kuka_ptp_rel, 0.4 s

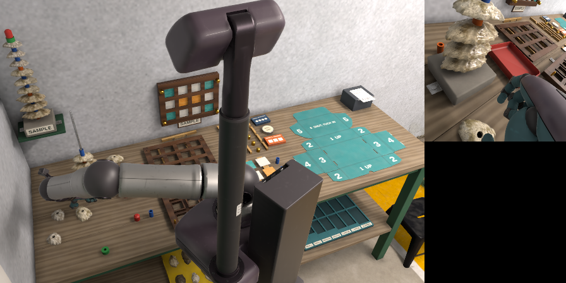R joints -56 80 -39 61 2 57 129, 606 251 63, 22 3 -97, 13 -99 0, 33, tips 15 13 114, 15 79 113, 6 43 73, -10 40 65, -21 39 59. Torso joints 810. Base. Camera -425 540 1152, 57 -52 -64, -67 -74 1

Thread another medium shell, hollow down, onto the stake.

PTP_REL {A1 1.37, A2 3.88, A3 0.32, A4 -6.10, A5 1.13, A6 3.93, A7 3.25}
GRIP(34.1)
SET_thumb({thumb_x -0.2, thumb_y -4.1, thumb_z -3.3})
SET_index({index_x -0.7, index_y 6.0, index_z -0.2})
SET_middle({middle_x 0.0, middle_y -0.1, middle_z 2.5})
SET_ring({ring_x 0.0, ring_y -0.1, ring_z 1.2})
SET_little({little_x 0.1, little_y 0.0, little_z 1.0})
